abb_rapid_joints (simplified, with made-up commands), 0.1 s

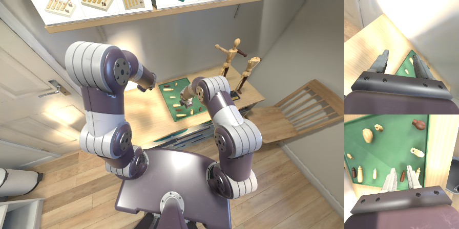R joints -25 37 33 76 -34 19 -70, 535 -15 97, 35 -4 -94, -77 -58 -26, 30. L joints -3 10 15 119 87 -25 154, 505 260 293, 58 40 -71, 79 -49 37, 68. Torso joints 760. Base. Camera 10 11 800, 51 8 -86, 15 -99 0
T_ROB_R: MoveAbsJ [-24.7,36.6,33.3,76.3,-33.8,19.1,-69.9], v10, fine, tool0;
T_ROB_R: g_MoveTo 29.6;
T_ROB_L: MoveAbsJ [-3.3,9.5,15.1,118.7,86.8,-25.4,154.2], v10, fine, tool0;
T_ROB_L: g_MoveTo 67.6;
Set_torso [759.6];
Set_base [0.0,0.0,0.0];

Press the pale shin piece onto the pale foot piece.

T_ROB_R: MoveAbsJ [-30.7,44.0,27.5,69.8,-23.9,36.4,-63.0], v300, fine, tool0;
T_ROB_L: MoveAbsJ [-3.3,9.5,15.1,118.7,86.8,-25.3,154.2], v10, fine, tool0;
